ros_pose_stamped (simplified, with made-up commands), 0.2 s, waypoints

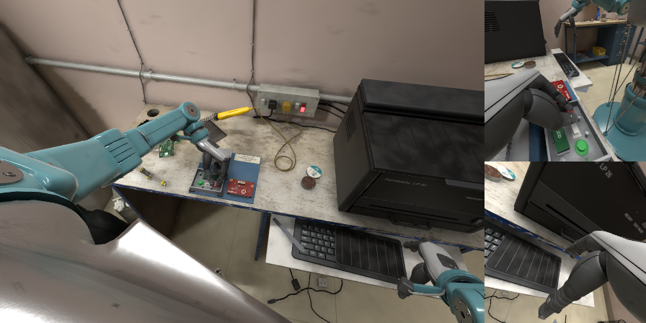R 412 -232 68, 0 0 -100, 100 0 0, 96, tips 15 -12 123, 21 106 124, 4 106 125. L 387 296 33, -57 -28 -78, -38 93 -5, 0, tips 15 -36 124, 17 -55 126, 7 -45 63. Base. Head 31 53. Camera 124 38 626, 51 31 -80, 52 -85 0
right_pose: {position: {x: 0.4120, y: -0.2320, z: 0.0682}, orientation: {x: 0.707, y: 0.707, z: 0.000, w: 0.000}}
right_gripper: {position: 0.0960}
right_thumb: {thumb_x: 0.0150, thumb_y: -0.0120, thumb_z: 0.1231}
right_index: {index_x: 0.0212, index_y: 0.1056, index_z: 0.1243}
right_middle: {middle_x: 0.0040, middle_y: 0.1063, middle_z: 0.1253}
left_pose: {position: {x: 0.3869, y: 0.2961, z: 0.0326}, orientation: {x: 0.172, y: -0.926, z: 0.088, w: 0.324}}
left_gripper: {position: 0.0000}
left_thumb: {thumb_x: 0.0154, thumb_y: -0.0363, thumb_z: 0.1242}
left_index: {index_x: 0.0167, index_y: -0.0551, index_z: 0.1259}
left_middle: {middle_x: 0.0066, middle_y: -0.0450, middle_z: 0.0630}
base: {forward: 0.0000, left: 0.0000, turn_left: 0.000}
head: {pan: 0.548, tilt: 0.933}

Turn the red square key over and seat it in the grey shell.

right_pose: {position: {x: 0.4121, y: -0.2319, z: 0.0683}, orientation: {x: 0.707, y: 0.707, z: 0.000, w: 0.000}}
left_pose: {position: {x: 0.3863, y: 0.2959, z: 0.0312}, orientation: {x: 0.173, y: -0.928, z: 0.086, w: 0.318}}
left_thumb: {thumb_x: 0.0164, thumb_y: -0.0413, thumb_z: 0.1232}
left_index: {index_x: 0.0167, index_y: -0.0501, index_z: 0.1239}
left_middle: {middle_x: 0.0066, middle_y: -0.0440, middle_z: 0.0660}
base: {forward: -0.0006, left: 0.0001, turn_left: 0.000}
